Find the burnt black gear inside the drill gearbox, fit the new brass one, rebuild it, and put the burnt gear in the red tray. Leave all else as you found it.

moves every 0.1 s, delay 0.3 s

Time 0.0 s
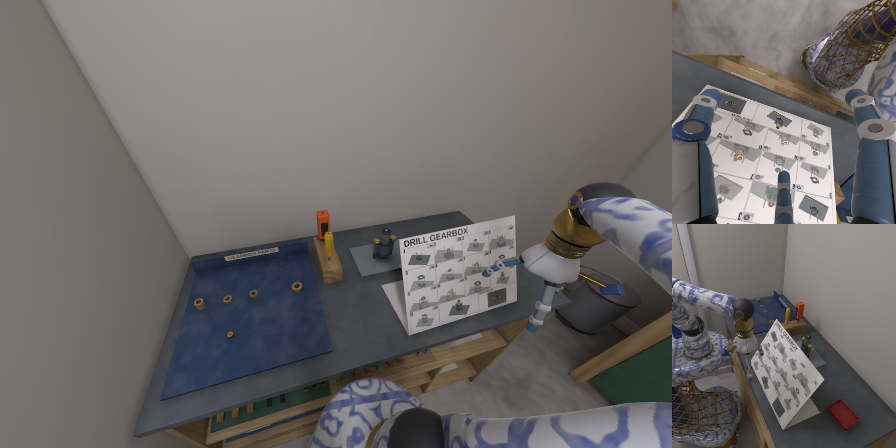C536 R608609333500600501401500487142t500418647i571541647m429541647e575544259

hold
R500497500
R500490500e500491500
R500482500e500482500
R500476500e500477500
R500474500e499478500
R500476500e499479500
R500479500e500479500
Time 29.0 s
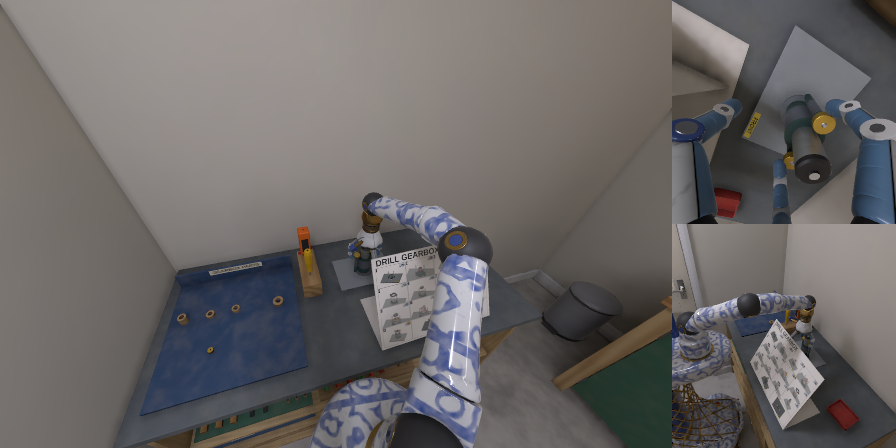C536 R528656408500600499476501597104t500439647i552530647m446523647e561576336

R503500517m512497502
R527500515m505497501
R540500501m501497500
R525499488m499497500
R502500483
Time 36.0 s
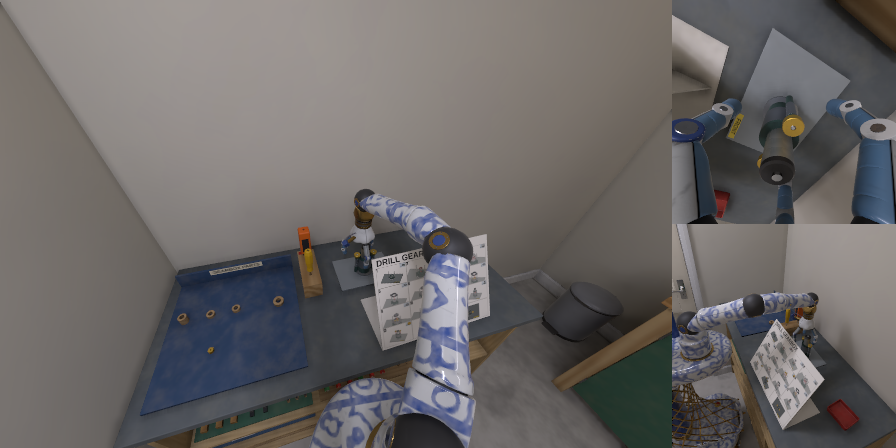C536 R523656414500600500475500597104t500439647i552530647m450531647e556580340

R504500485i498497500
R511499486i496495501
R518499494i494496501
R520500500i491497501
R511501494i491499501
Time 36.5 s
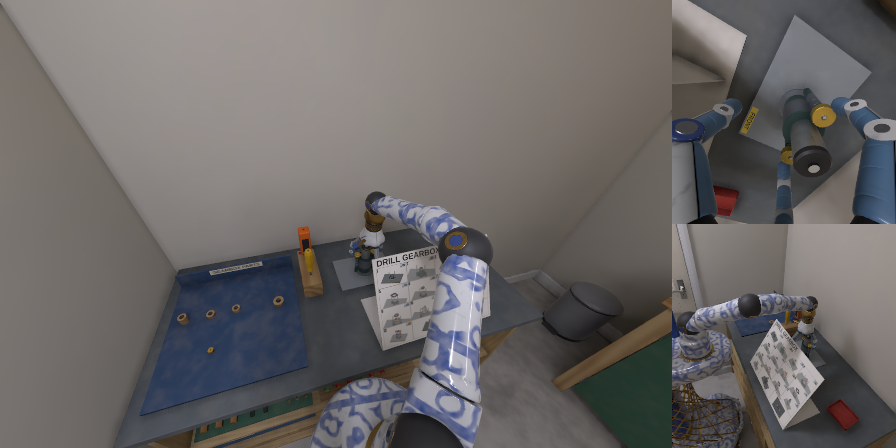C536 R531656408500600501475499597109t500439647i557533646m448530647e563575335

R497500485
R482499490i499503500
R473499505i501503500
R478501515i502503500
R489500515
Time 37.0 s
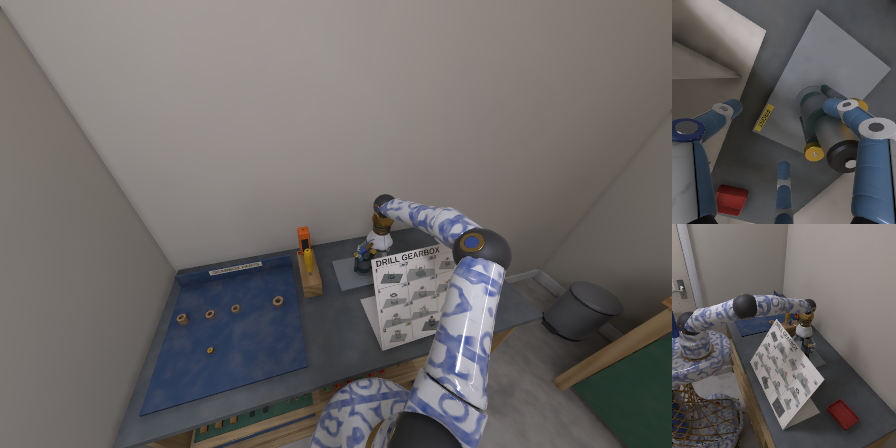C536 R536656403500600500475500597103t500439647i551527647m448530647e567572331

R492499513
R488500512
R483501506m506502501
R481501501m509500501
R490500508m509497501
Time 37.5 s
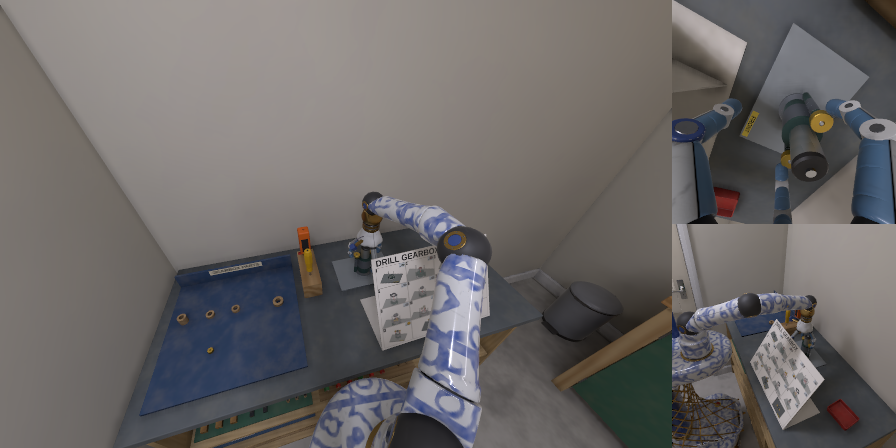C536 R528656409500600500476500597108t500439647i552530647m442530646e561576336

R500499517m506495501
R503500515m500498500
Rm497499500
hold
hold
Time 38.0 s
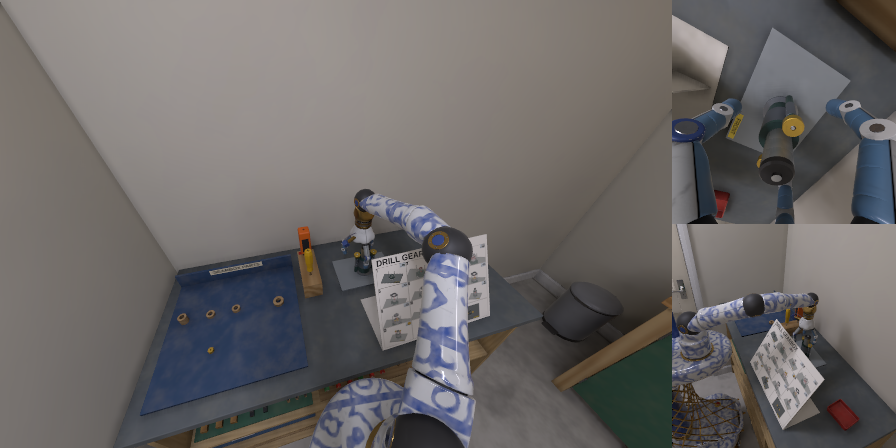C536 R523656414500600500475500597104t500439647i552530647m450532647e555580340

R500500500500497500500t500503500i499499500m502499500
R499500499500492500500t500508500i494496500m507496500
R497500498500487500500t500512500i491494500m510494500
R496500498500484500500i490494500m510494500
R495500498500482500500t500506500i490494499m510494498
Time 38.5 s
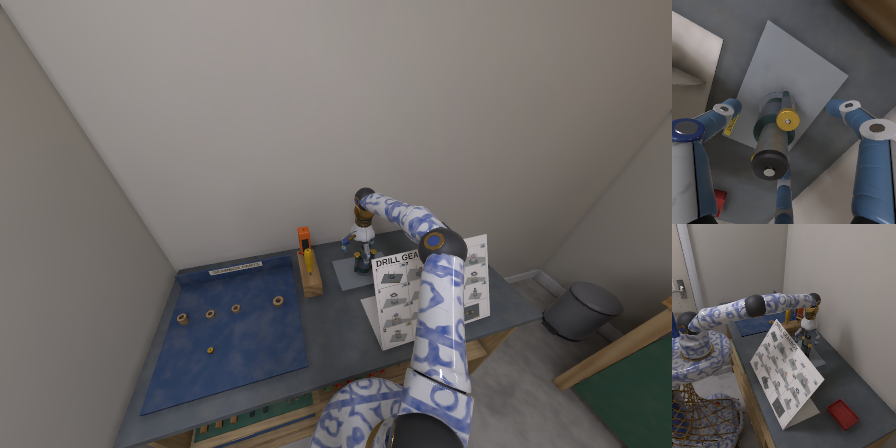C536 R523656415500600500474500597105t500440647i552530647m448530647e554581341

R495500498500481500500t500503500i490494495m510494494
R495500498500481500500t500505500i489494490m510494490
R496499498500482500500t500509494i489494487m511494488
R497499498500486500500t500512489i490495490m510494491
R498500499500491500500t500512487i492496495m508496495
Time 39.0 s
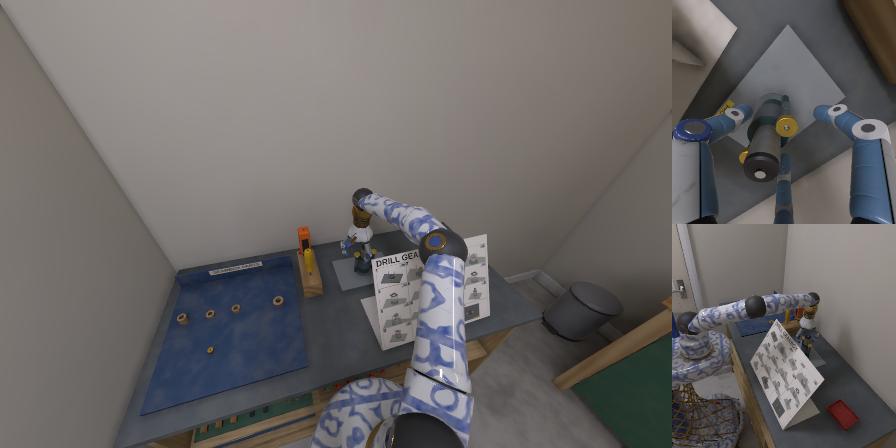C536 R521656414500600500447500585074t500452647i538522646m463522645e555582341

R499501500t500511491i497498498m502499498
R499502500500499500500t500508496i497498500m502499500
R500503500i500499500m500499500
R500503500t500496505i496498499m504497499
R500503500t500493503i499500500m501499500
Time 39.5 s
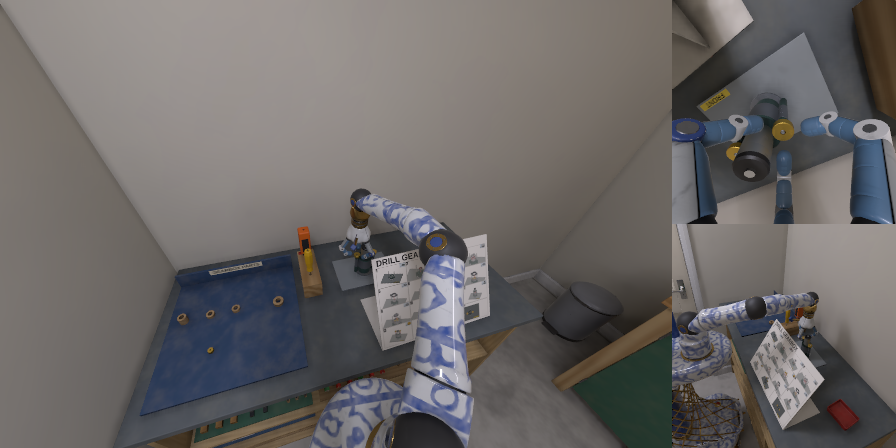C536 R519656414500600500430500572042t500469634i524514633m476514632e555582342

R500503499t500502498
hold
R500502500
R500503500
R500503500
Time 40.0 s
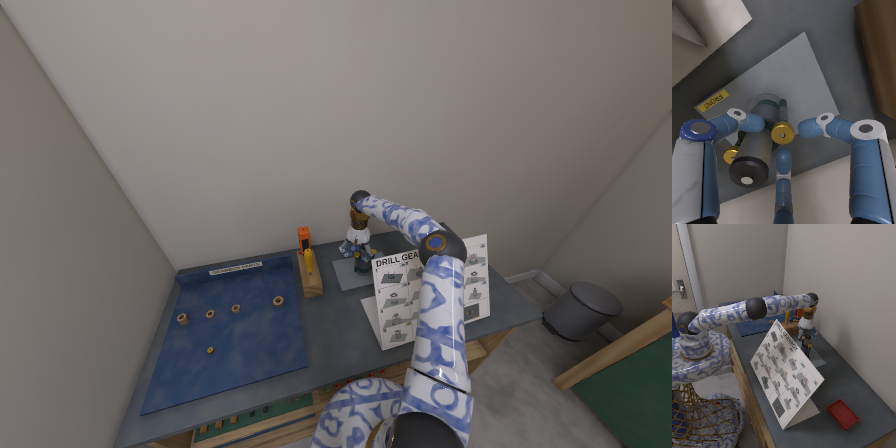C536 R519658414500600500430500572039t500468636i522513632m478512632e555583342

R500502500
R500502500
Rt500505500i496497500m504498500
Rt500510500
Ri496497500m504498500
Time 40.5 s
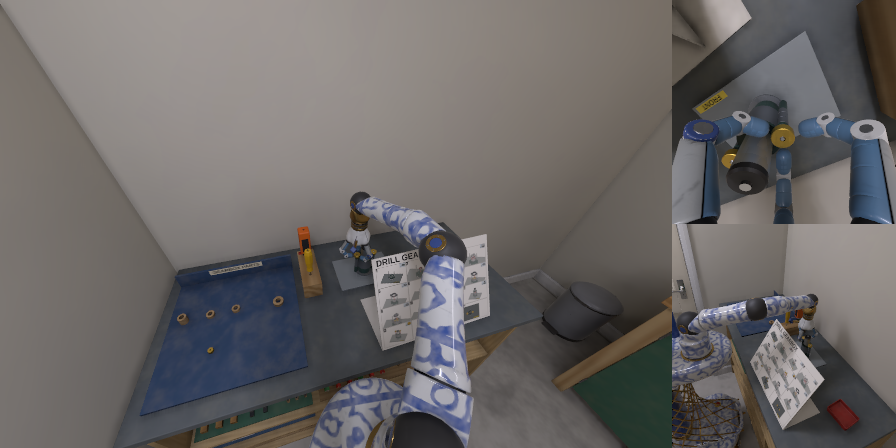C536 R519659414500600500430500572036t500474632i522513633m478513632e555583342

Rt500503500i496497500m504498500
Rt500496500i496498500m504498500
Ri496498500m504498500
Rt500502498i498499498m502499498
Rt500506498i496498497m504498497
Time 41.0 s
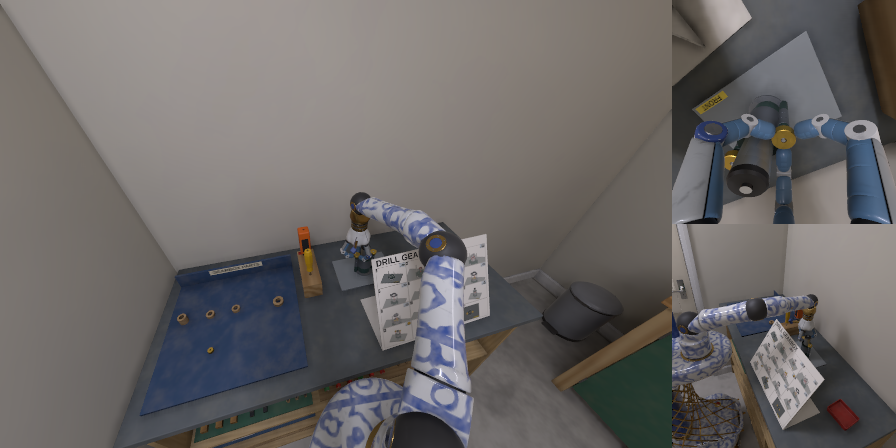C536 R519659414500600500430500572024t500481633i518510633m482510632e556584342

Rt500504499i498499498m501499498
Ri497499498m502499498
R500496500t500503499i497498498m503498498
R500489500t500503498i496498497m504498498
R500479500
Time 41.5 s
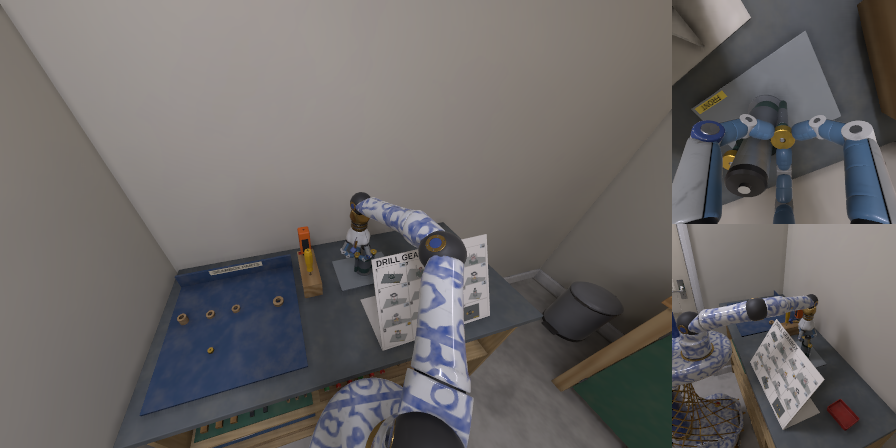C536 R519660414500600500430500572022t500480632i516509632m484509632e556584342

R500469500
R498460495500499500500
R493455486500497500500e497473487
R487459474500494500500
R481470463500491500500t500504498m505498497
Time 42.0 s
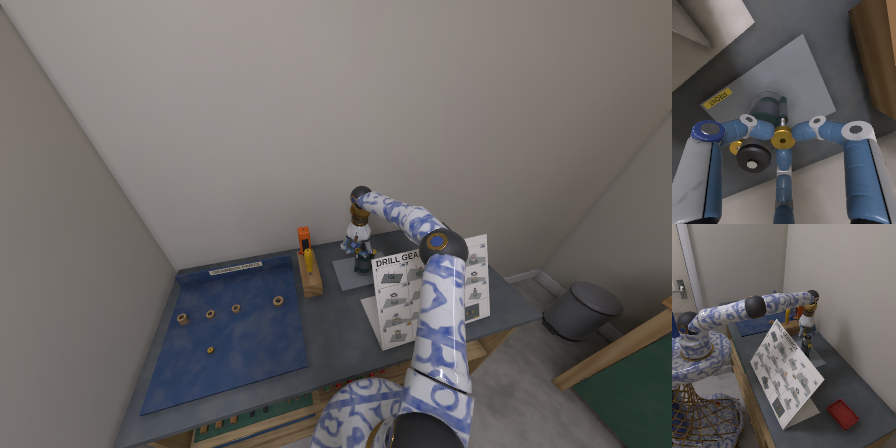C536 R519652414500600500430500572021t500480632i515509631m484509632e555581341

R479490457499489500500i495497498m506497497
R479511456499488500500i495497497
R479527459499488500500
R481536462499488500500
R482540464499489500500
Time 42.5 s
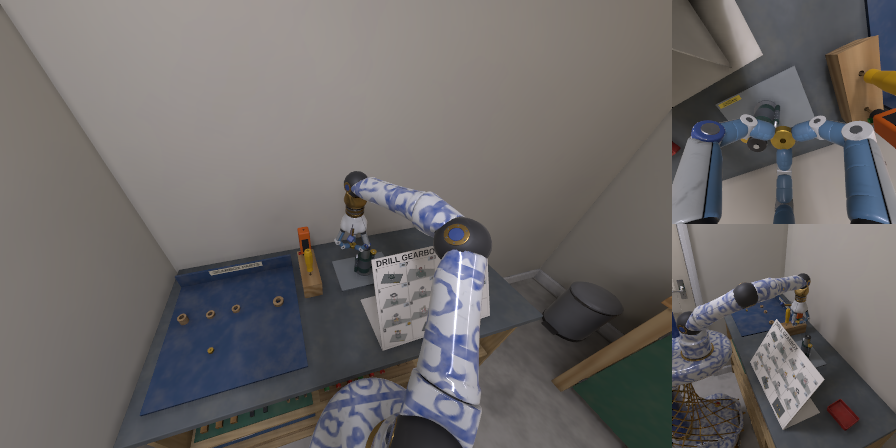C536 R512635400500600501422499563021t500481632i515509632m485510631e557566332

R482541465499489501500
R482540465499489501500
R483540465500489501500
R483541466500490500500
R484542468500490500500
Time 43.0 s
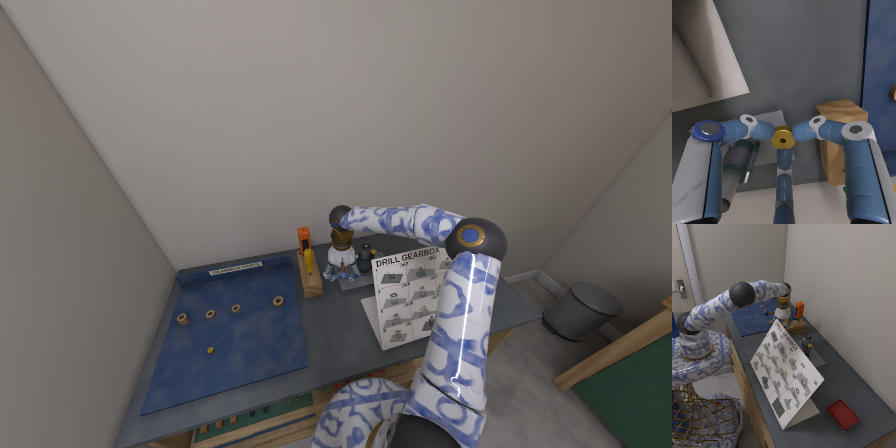C536 R502653380500600501411500546021t500481632i515509632m485509631e560565329

R487540474499492501500
R492536484499495501500
R496528493
R499518497500499500500
R500509499t500502499i497499499m503499499
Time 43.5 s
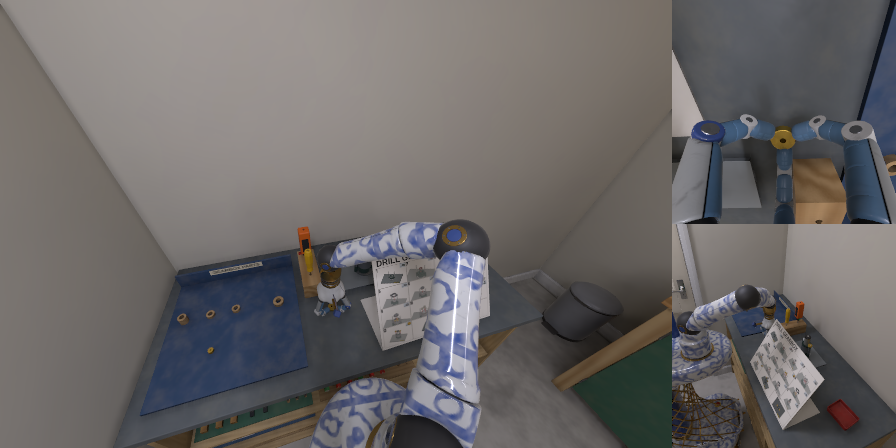C536 R493675363500600500404500529021t500481632i515509632m485509631e557570334

R500503500t500501500i499500500m501500500
Rt500499500i501500500m499500500
Rt500498500i501501500m498501500
Rt500497500i502501500m498501500
Rt500497500i502502500m497501500
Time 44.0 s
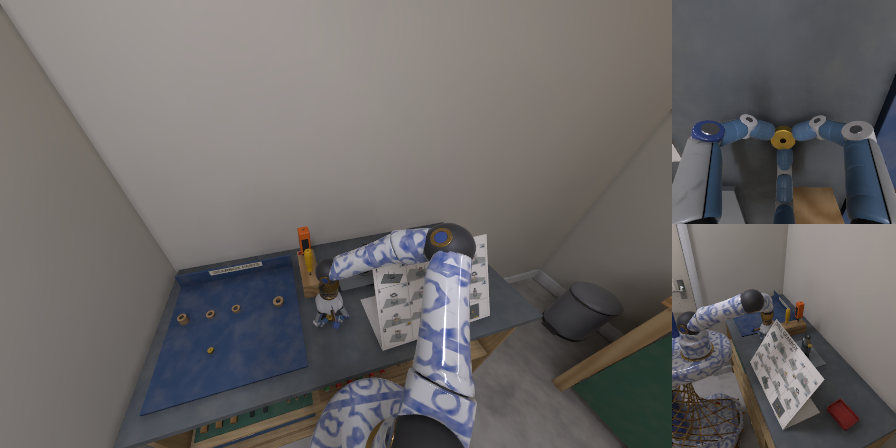C536 R492684361500600500404500527021t500480632i516509632m485510632e555575338

Rt500496500i505503500m495502500
hold
hold
hold
hold
hold
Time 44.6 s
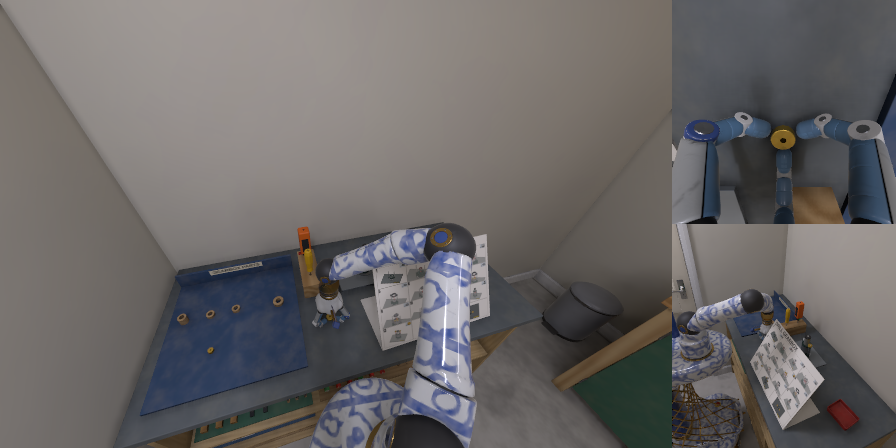C536 R492684362500600500404500527032t500475632i521512632m479512632e555575338

R501490501
R502478503500499500500
R505466510500498500500
R508459519500496500500
R510455527500494500500
R511455530500493500500
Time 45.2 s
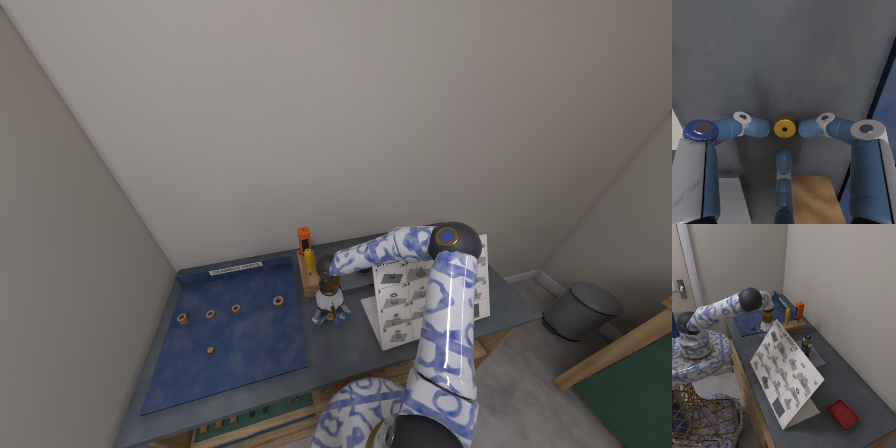C536 R493678362500600500404500526035t500474632i522513632m478513632e556573336

R512456532500493500500
R513456532500494500500
R513456533500494499500
R512455533500493499500
R512456533500493500500
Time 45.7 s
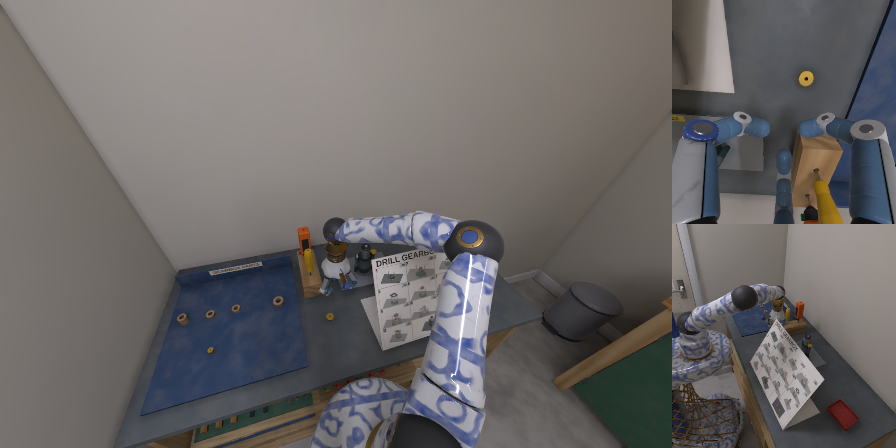C536 R498655377499600500401499516035t500474632i522513632m478513632e561568331

R512456532500493500500
R513456532500493499500
R513457533500493499500
R517461535500492499500
R523469536501491500500
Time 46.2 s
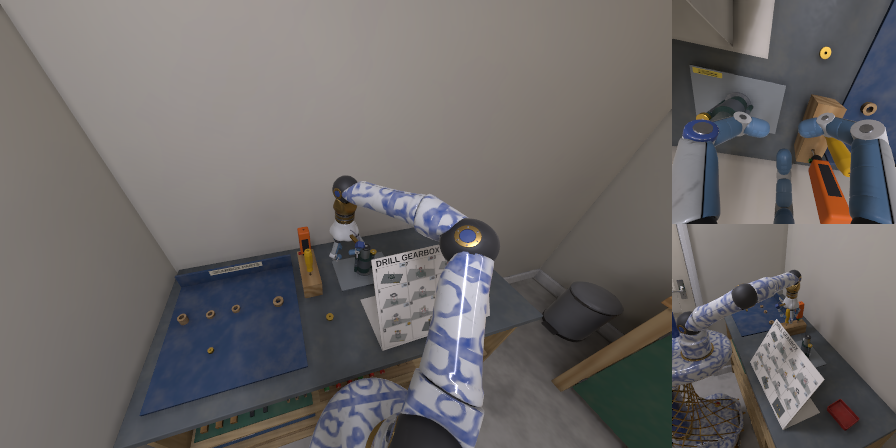C536 R505632393499600500400499504035t500474632i522513632m478513632e559567331

R532489533501491500500
R539511528501491499500
R541528522501492499500
R539537516500492499500
R534543511500494499500
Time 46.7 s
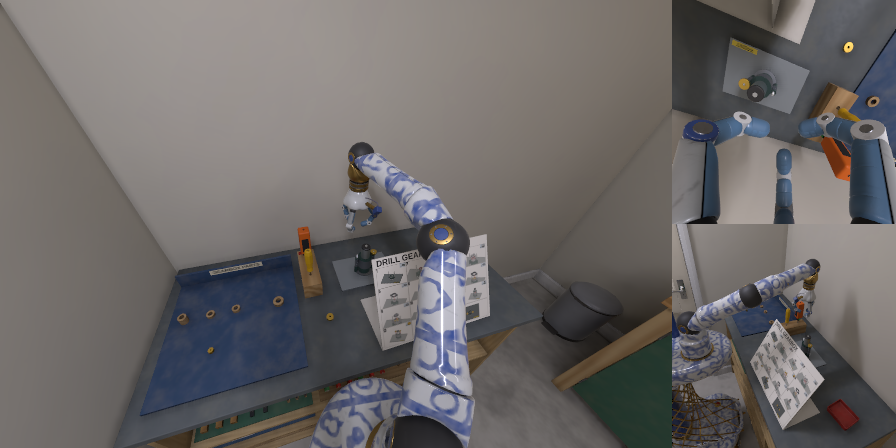C536 R517618410499600500401499488035t500474632i522513632m478513632e550571337

R529547509501495499500
R519549506501497500500
R510548503501498500500
R504538501
R502526500
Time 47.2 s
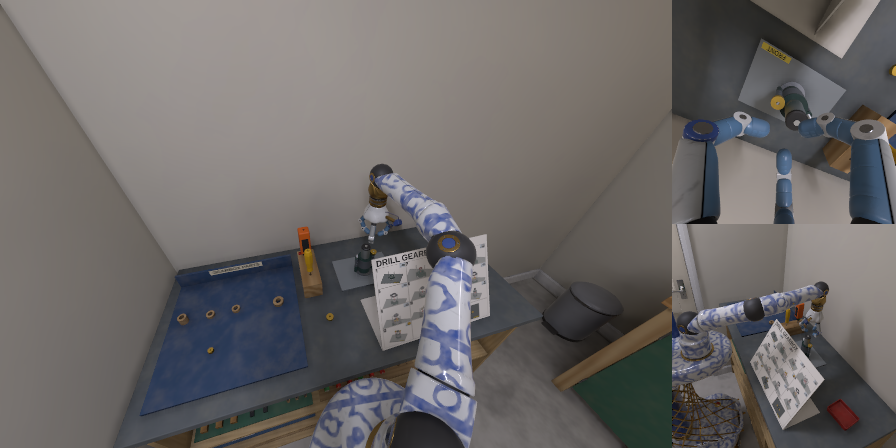C536 R535639417500600500403500477035t500474632i522513632m478513632e559582340

R500513500
hold
hold
hold
R500507500
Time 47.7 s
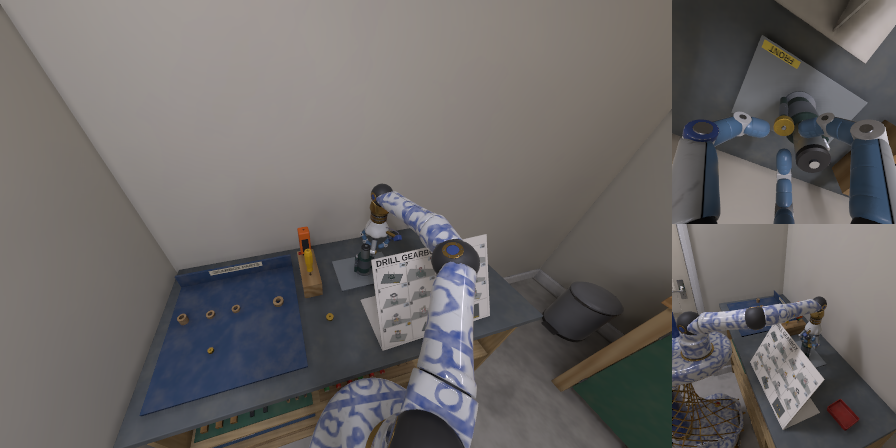C536 R536654418500600500403500476035t500474632i522513632m478513632e564589341

R499514499
R500515499
R500511499
R500506500
hold
hold
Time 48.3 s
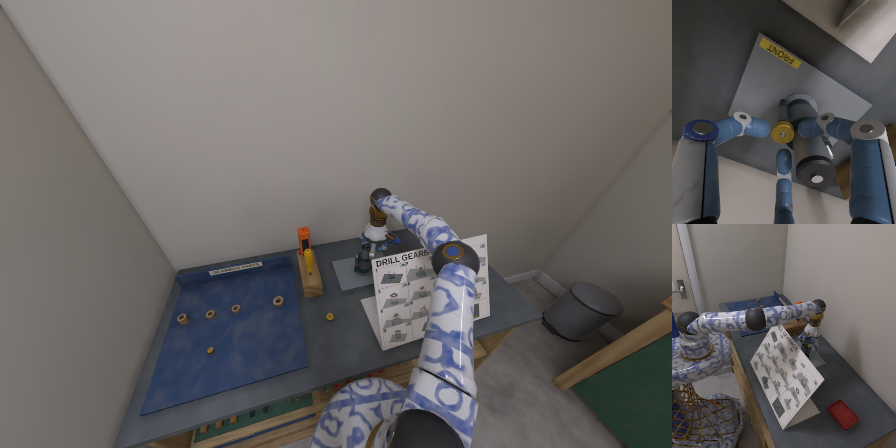C536 R536658417500600500403500476035t500474632i522513632m478513632e564590341

Rt500504500i498499500m502499500
Rt500506500i493496500m507496500
Ri496497500m504498500
Rt500504500i496497500m504498500
Rt500498500m500500501
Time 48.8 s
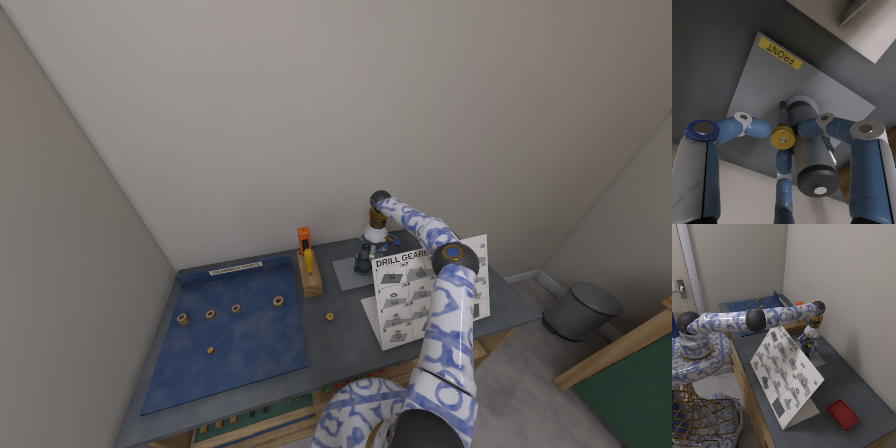C536 R536660417500600500403500476032t500476632i521513632m479512632e565591341

Rt500500499i498499499m503498499
Ri497498498m504498498
Rt500502499
R500498500t500502499i496498498m504498498
R500492500m503498498
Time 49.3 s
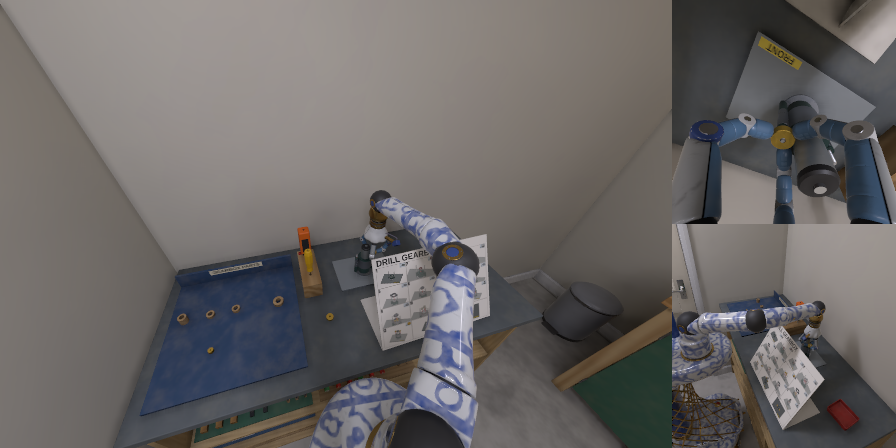C536 R536660417500600500403500476024t500479632i516509632m483510632e565591341

R500484500t500504499i495498498m505497498
R500472499
R500461499i496498498m504497498
R500451500
R499445499499500500500t500503498
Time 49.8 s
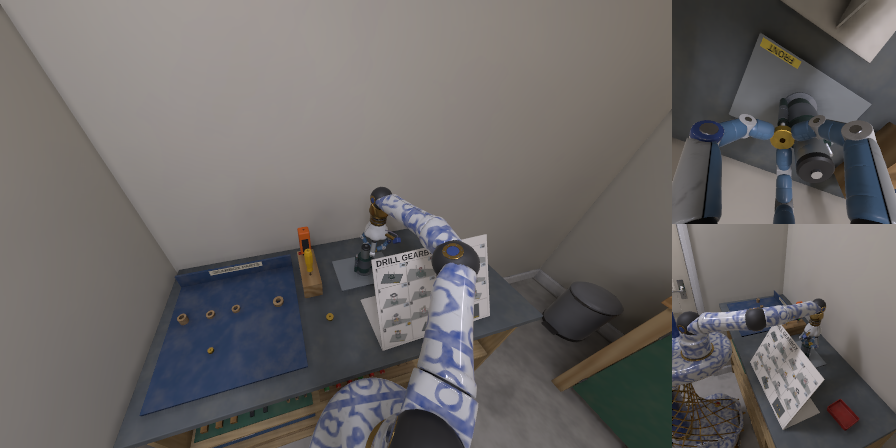C536 R536655418500600500403500476021t500480632i515509632m484509632e564590341

R496445491499502499500m505497497
R492449481499504499500t500504497i495497497m506497496
R487462467500508500500i494497497m507496496
R481475456500511500500e517465469
R478484449499512500500t500504498i494497496m506496496
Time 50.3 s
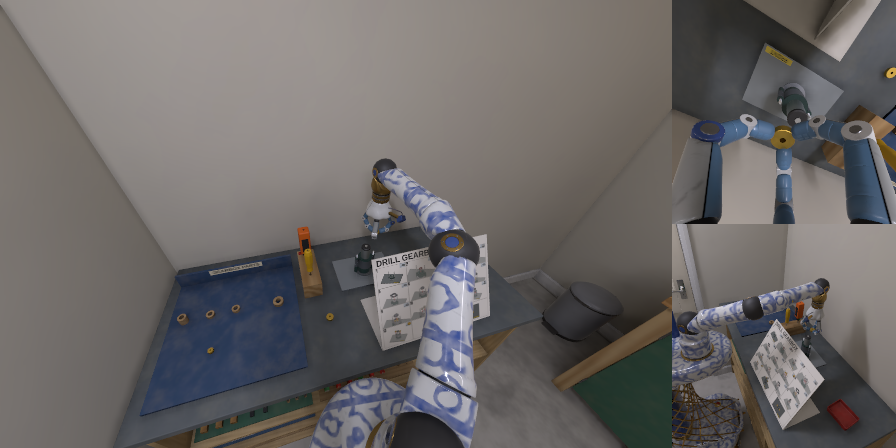C536 R535629415500600500403500477021t500480632i515509632m484509632e559580339

R477487446499513500500
R477489446499513501500
R478489446499513501500
R477489446498513501500
R477490446498513501500
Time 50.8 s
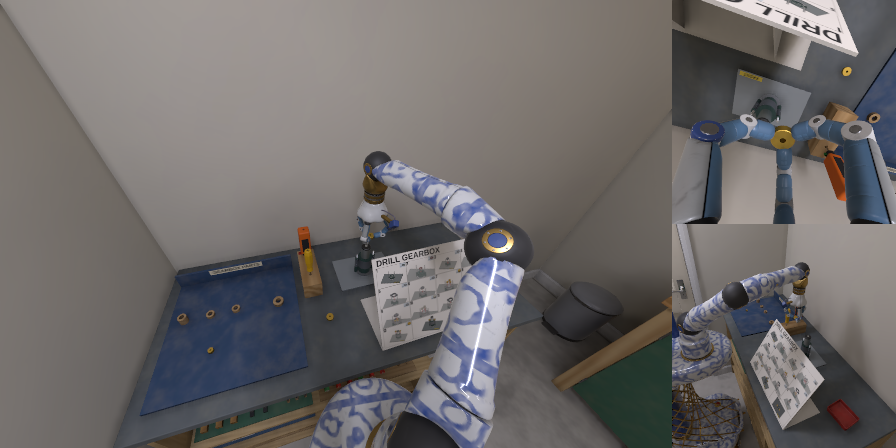C536 R525618392501600501400501497021t500480632i515508632m485509632e566562324

R478495447498513501500
R479504450499513500500
R485525464499509500500
R492544480499505501500
R497556493
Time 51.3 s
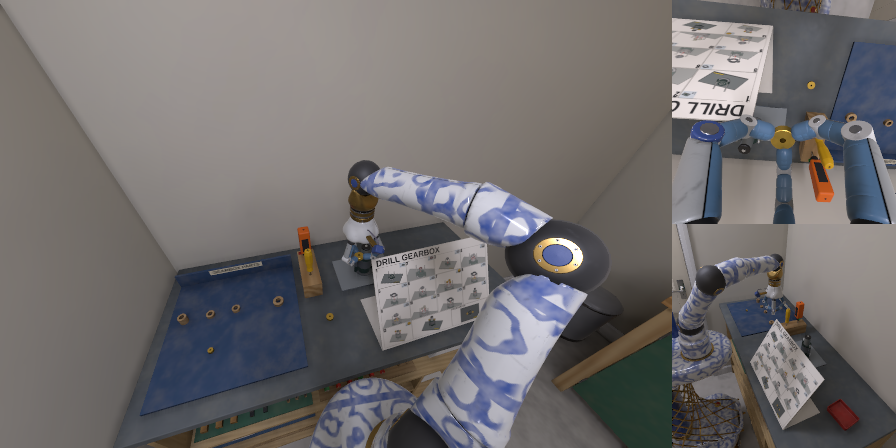C536 R513613365500600501402500520021t500480632i515508631m485509632e566548305

R499558497
R499558499
R500558499
R500558500
R500558500
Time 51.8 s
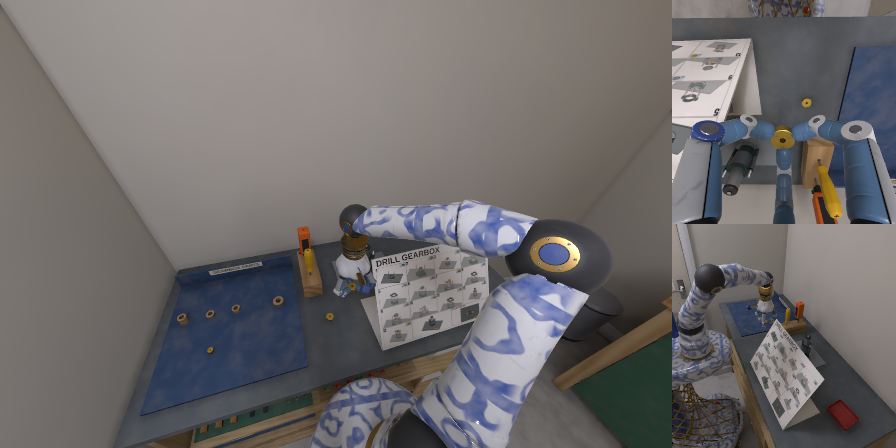C536 R509638357500600500404500527021t500480632i515508631m485509632e566547304

R500558499
R500557499
R499550499
R499540499
R500527499
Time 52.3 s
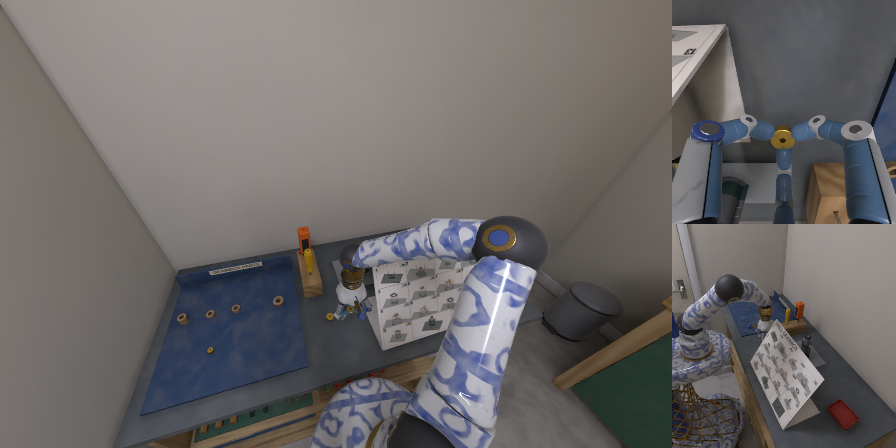C536 R509668357500600500404500527021t500480632i515508631m485509632e564556318

R500516500t500503498i495498498m504497498
R500507500t500501499i498499499m502499499
Rt500499500i501500500m499500500
Rt500499500i501501500m499501500
Rt500498500i502501500m499501500
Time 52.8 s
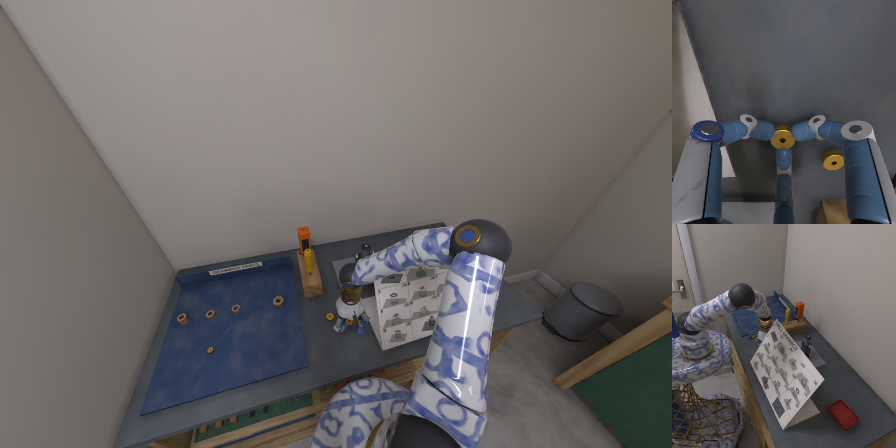C536 R509684357500600500404500527021t500480632i515509632m484509632e562565328

Rt500497500i502501500m498501500
Rt500495500i505503500m495503500
hold
Rt500498501
Ri502501501
Ri501501501
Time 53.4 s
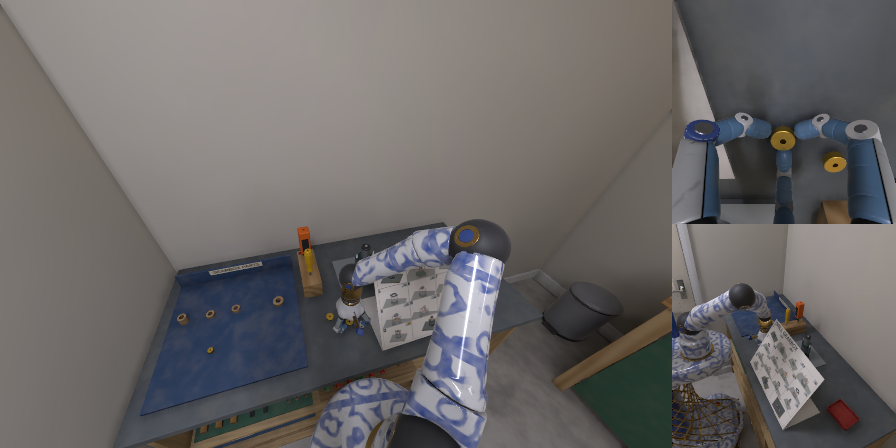C536 R509684357500600500404500527031t500475632i520511632m480512632e562566329

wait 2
R500490500
R500478501
R499464504
R495457509t500498500i502501500m497501500
R488457521t500494500i505503500m495503500
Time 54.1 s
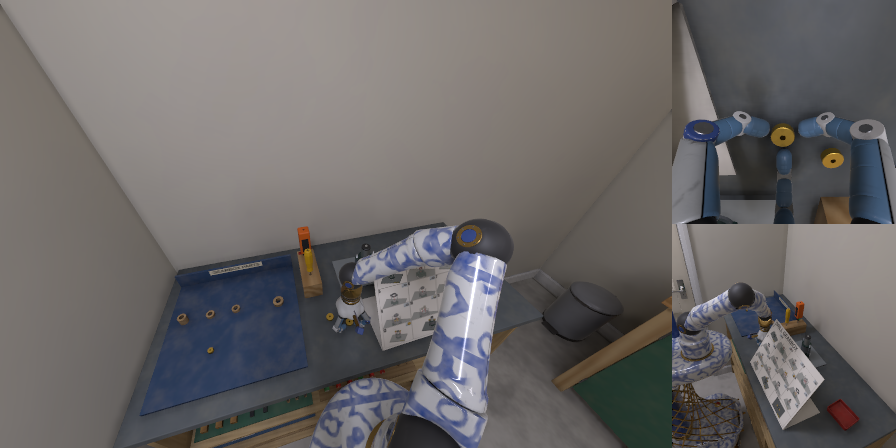C536 R509681357500600500404500527035t500474633i522513633m478513632e562565328

R482463532
R478470540499500500500
R476474543t500499500
R476476545
R480477546
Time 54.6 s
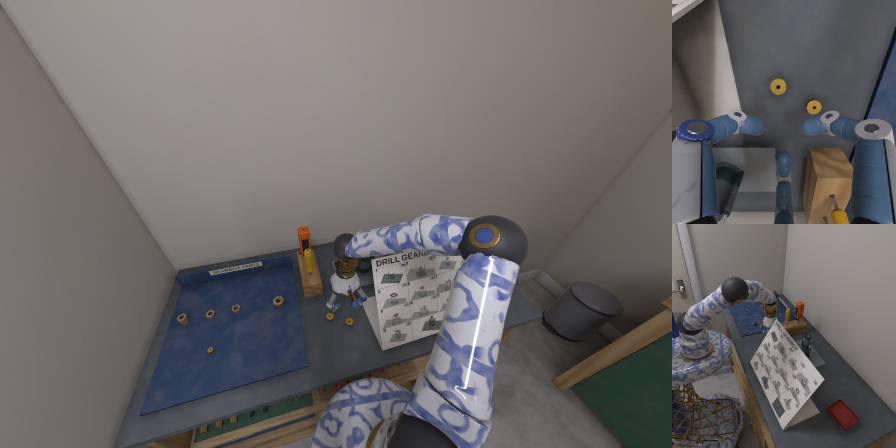C536 R504661367500600500404500527045t500469633i526515633m474515632e562559323

R490478548
R502481549
R518486546
R532490541
R543495534501501500500
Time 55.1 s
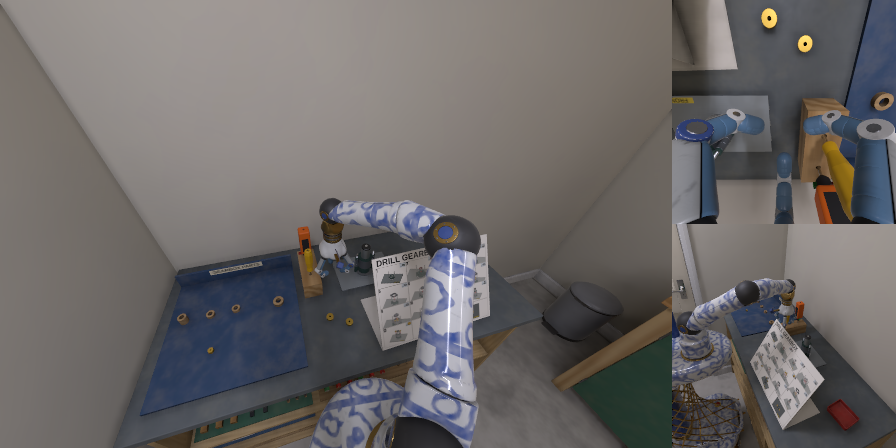C536 R496649390500600499404500527047t500468633i527516633m473516632e552567334

R548498528
R548500525
R545500522
R535500517
R524500512
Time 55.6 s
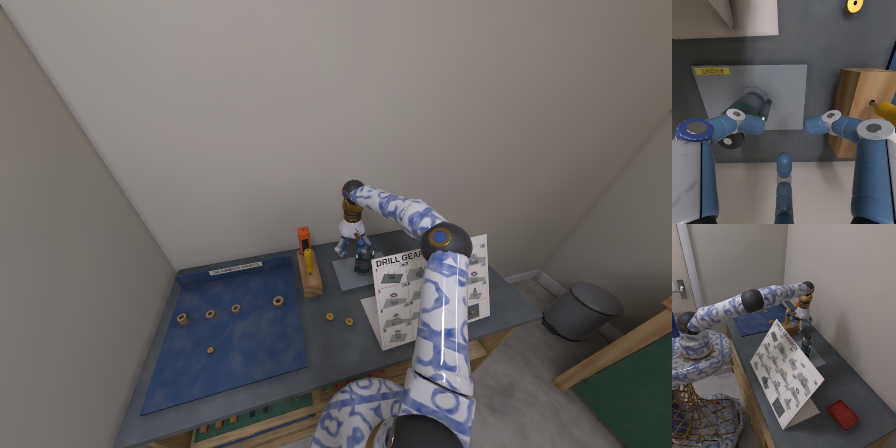C536 R514645409500600499404500527047t500468633i527516633m473516632e553575338

R512500506
R504500502500500500500
hold
hold
R499509500
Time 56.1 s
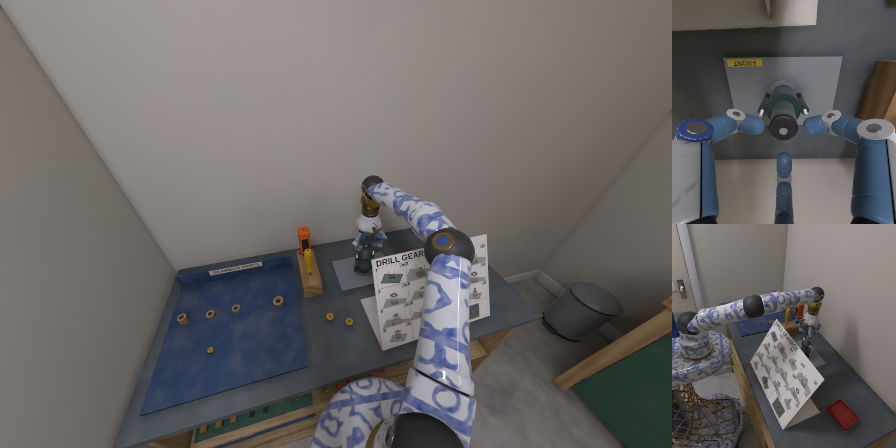C536 R528645415500600500404500527047t500468633i527516633m473516632e557580340

R499519500501499499500
R499525500
R500524500
R500519500
R500513500
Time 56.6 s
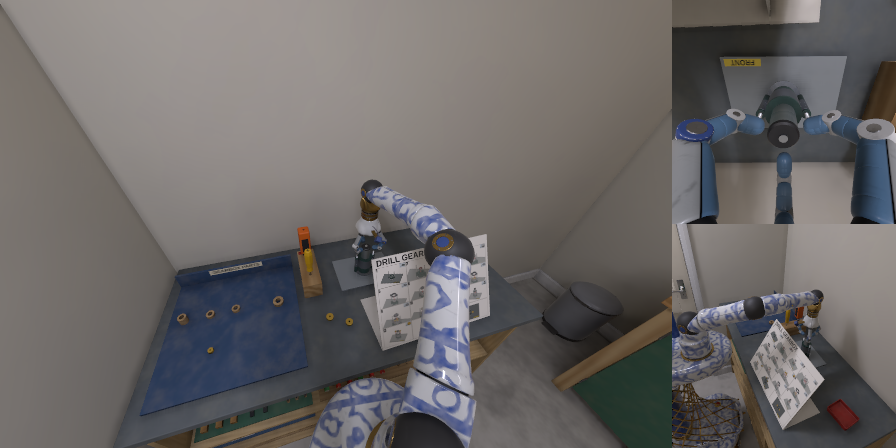C536 R528651415500600500404500526047t500468633i527516633m473516632e558581340

R499506500
hold
hold
Rt500502500i497498500m502499500
Rt500508500i493496500m507496500
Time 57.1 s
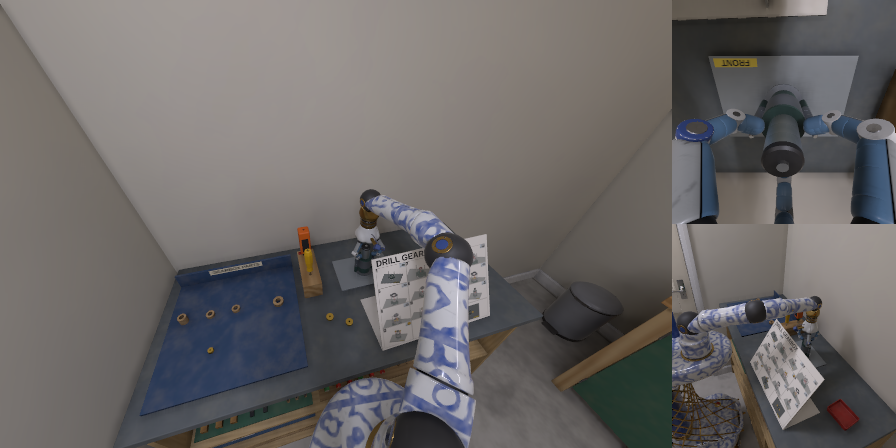C536 R528658416500600500404500527047t500468633i527516633m473516632e559584341

Rt500511500i491495500m509494500
Rt500506500i495497500m504497500
Rt500499500i496497500m504497500
R500500500t500503497i494496496m506496496
Rt500509494i487493491m513492491
Rt500512493i485492489m515492489
Rt500509496i488494493m512493493
